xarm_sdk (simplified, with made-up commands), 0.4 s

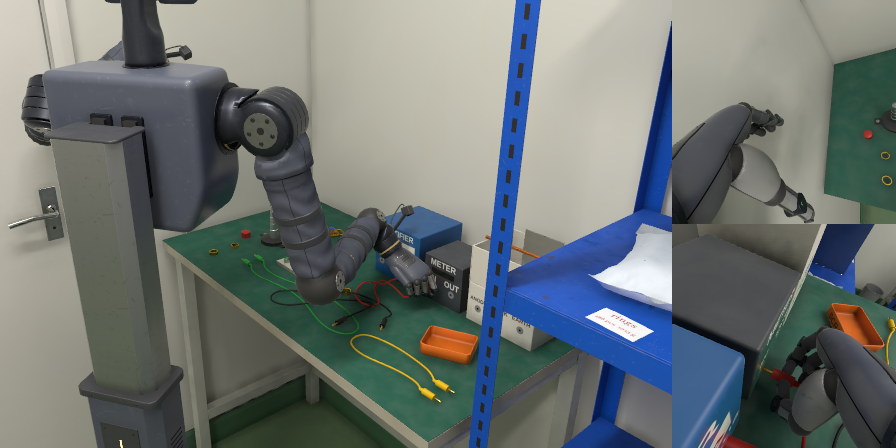R 428 -455 27, 29 -20 -94, -56 -83 0, 0, tips 19 37 105, 19 58 107, 7 45 63, -10 43 56, -22 42 51. L 561 252 403, 0 0 -100, -100 0 0, 96, tips 15 12 123, 21 -106 124, 4 -106 125, -13 -107 122, -28 -104 102. Base. Camera -917 -641 785, 88 27 -39, 29 -96 0
right.set_servo_cartesian([427.9, -454.8, 27.2, 180.0, -20.5, -33.7])
right.set_gripper_position(0)
right.move_thumb(18.5, 36.9, 105.2)
right.move_index(18.5, 58.3, 106.6)
right.move_middle(6.7, 44.9, 63.0)
right.move_ring(-10.0, 42.6, 56.1)
right.move_little(-21.7, 42.1, 51.1)
left.set_servo_cartesian([560.7, 251.9, 403.5, 180.0, 0.0, -90.0])
left.set_gripper_position(850)
left.move_thumb(15.0, 12.0, 123.1)
left.move_index(21.1, -105.7, 124.2)
left.move_middle(4.0, -106.2, 125.3)
left.move_ring(-12.6, -106.9, 121.5)
left.move_little(-28.1, -104.4, 102.2)
base.move(0.0, 0.0, 0.0)

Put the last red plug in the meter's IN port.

right.set_servo_cartesian([428.5, -458.1, 22.4, 180.0, -20.6, -33.7])
right.move_thumb(20.1, 49.2, 98.9)
right.move_index(21.4, 45.5, 98.9)
right.move_middle(6.7, 45.0, 63.1)
right.move_ring(-10.6, 42.1, 56.5)
right.move_little(-21.2, 41.9, 51.0)
left.set_servo_cartesian([560.6, 252.0, 403.5, 180.0, 0.0, -90.0])
